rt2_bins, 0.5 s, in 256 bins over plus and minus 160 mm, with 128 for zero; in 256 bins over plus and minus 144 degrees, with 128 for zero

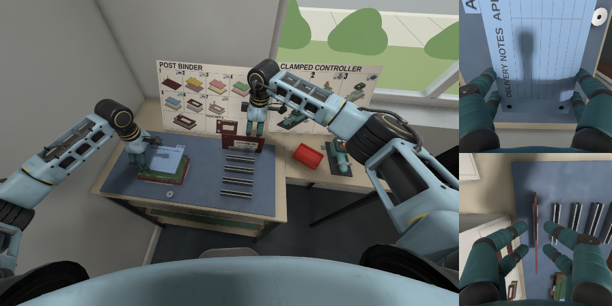R 545 -113 155, 0 0 -100, -98 19 1, 20, tips 19 -18 131, 19 18 131, -19 18 131, -19 -18 131. L 480 280 102, 3 -3 -100, -97 22 -4, 99, tips 19 58 131, 19 -57 132, -19 -57 131, -19 58 132. Base. Camera 125 -2 650, 54 -3 -84, -5 -100 0

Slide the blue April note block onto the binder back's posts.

0 128 128 128 128 128 128 209 128 128 128 128 128 128 128 128 128 128 128 128 129 130 116 129 128 128 62 128 128 128 128 128 128 128 128 128 128 128 128 128 128 128
